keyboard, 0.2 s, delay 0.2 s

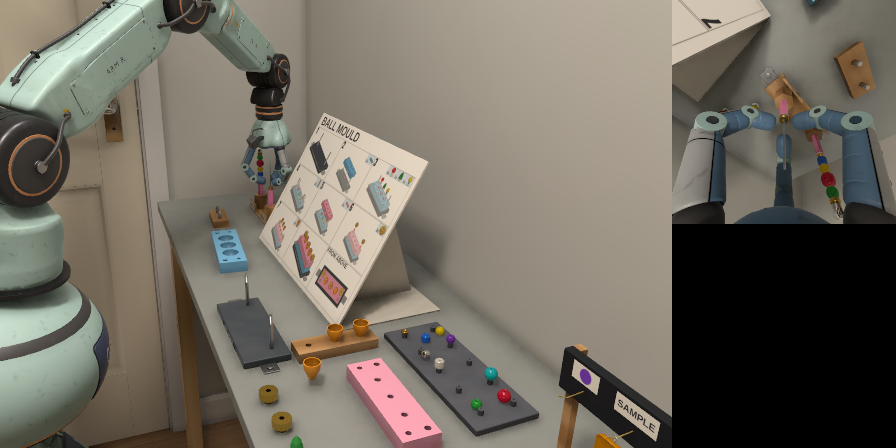R -143 421 1365, 0 100 0, -68 0 74, 21, tips 0 -19 133, 16 9 132, -16 9 133. Base. Camera 514, 0 35 93, 100 -1 0

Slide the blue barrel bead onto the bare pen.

> d1 r27 s24 i1
